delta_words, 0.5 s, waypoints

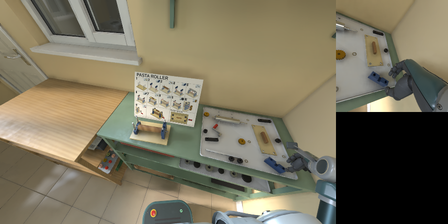R 539 531 151, 0 100 -1, 78 1 62, 32, tips 15 23 124, 23 70 125, 6 71 125, -10 40 66, -22 39 59. Base. Head -3 48. Camera 620, 0 75 66, 100 0 0

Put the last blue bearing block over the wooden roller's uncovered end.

R right 4 down 50 away 10 tipaway 0 close 10t500506500i500495500m500495500r500500499l501500500 B500500500
